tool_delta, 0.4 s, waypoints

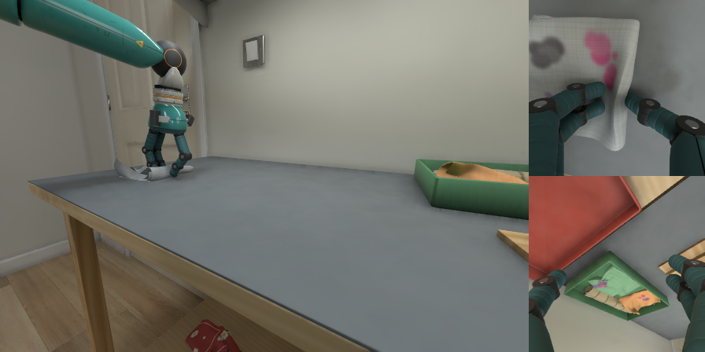R 559 -73 32, -12 94 32, -93 0 -36, 110, tips 0 -64 146, 12 62 147, -12 62 147. L -225 93 500, -11 99 4, 92 12 -37, 20, tips 0 17 141, 12 -19 144, -12 -20 144. Base. Head 34 12. Camera 110, 0 21 98, 100 0 0

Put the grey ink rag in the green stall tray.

R501500499500500500501t500500500i500500500m500500500 L500496501503501500480t500490498i500510499m500511499 B500500500 E499500
